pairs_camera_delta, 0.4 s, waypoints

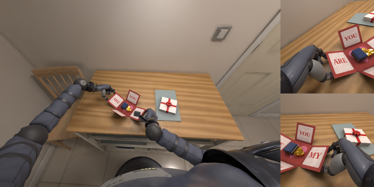R 16 144 662, -45 29 84, 55 -66 52, 31, tips 15 15 124, 15 78 125, 6 44 75, -10 40 66, -22 39 59. L -211 25 751, 33 74 59, -55 66 -52, 31, tips 14 -15 124, 15 -78 125, 6 -44 74, -10 -40 66, -21 -39 60. Base. Head -12 52. Camera 637, 0 -62 -78

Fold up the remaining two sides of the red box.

R: position x=-27 y=-34 z=-15 rotation rx=+1.6 ry=-2.0 rz=+1.6 grip=-1 thumb thumb_x=+0 thumb_y=+0 thumb_z=+0 index index_x=+0 index_y=+0 index_z=+0 middle middle_x=+0 middle_y=+0 middle_z=+0 ring ring_x=+0 ring_y=+0 ring_z=+0 little little_x=+1 little_y=+0 little_z=+0 | L: position x=+28 y=-4 z=-35 rotation rx=-3.0 ry=+3.4 rz=-2.8 grip=+1 thumb thumb_x=+0 thumb_y=+1 thumb_z=+0 index index_x=+0 index_y=-1 index_z=+0 middle middle_x=+0 middle_y=+0 middle_z=+0 ring ring_x=+0 ring_y=+0 ring_z=+0 little little_x=+0 little_y=+0 little_z=+0 | base forward=+0 left=+0 turn_left=+0.0
